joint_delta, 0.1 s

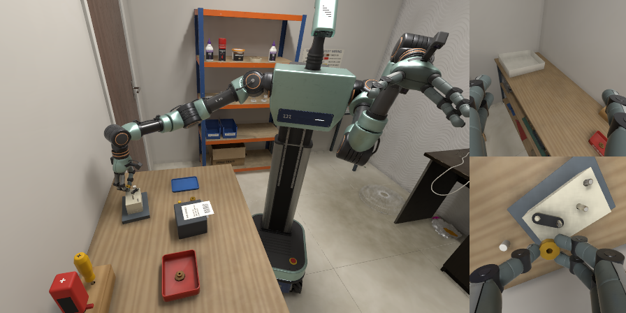R joints 26 57 53 48 -92 -32, 438 -698 100, 1 -4 -100, 100 2 1, 15, tips 0 -17 145, 12 16 146, -12 15 146. L joints 63 -16 113 -2 -104 90, 635 117 606, 92 -24 -31, -21 -97 12, 126, tips 0 75 145, 12 -74 147, -12 -74 147. Torso joints 752. Base. Camera 1101 -140 724, -84 -14 -52, -19 98 5

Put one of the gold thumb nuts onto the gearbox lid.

R506494488493505494486t500509497i500493497m500493498 B500500500
